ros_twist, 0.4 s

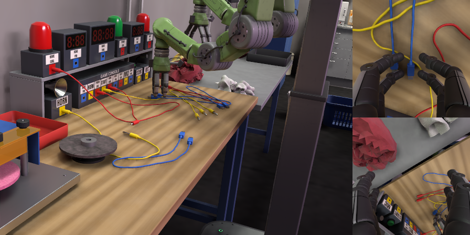R 441 -400 189, 0 0 -100, -87 50 0, 126, tips 18 -74 147, 18 74 147, -18 74 147, -18 -74 147. L 459 -29 30, -2 -1 -100, -50 86 0, 26, tips 19 21 147, 18 -21 146, -18 -21 146, -18 21 146. Base. Camera -148 1423 461, 32 -89 -32, -93 -37 9

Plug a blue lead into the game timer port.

right_twist: {linear: {x: -0.001, y: 0.000, z: 0.000}, angular: {x: 0.00, y: 0.00, z: 0.00}}
right_gripper: {position: 0.126}
right_thumb: {thumb_x: 0.000, thumb_y: 0.000, thumb_z: 0.000}
right_index: {index_x: 0.000, index_y: 0.000, index_z: 0.000}
right_middle: {middle_x: 0.000, middle_y: 0.000, middle_z: 0.000}
right_ring: {ring_x: 0.000, ring_y: 0.000, ring_z: 0.000}
left_twist: {linear: {x: 0.001, y: 0.003, z: -0.046}, angular: {x: 0.00, y: 0.00, z: 0.00}}
left_gripper: {position: 0.012}
left_thumb: {thumb_x: 0.000, thumb_y: -0.016, thumb_z: 0.000}
left_index: {index_x: 0.000, index_y: 0.012, index_z: 0.000}
left_middle: {middle_x: 0.000, middle_y: 0.015, middle_z: 0.000}
left_ring: {ring_x: 0.000, ring_y: -0.016, ring_z: 0.000}
cmd_vel: {linear: {x: 0.000, y: 0.000}, angular: {z: 0.000}}
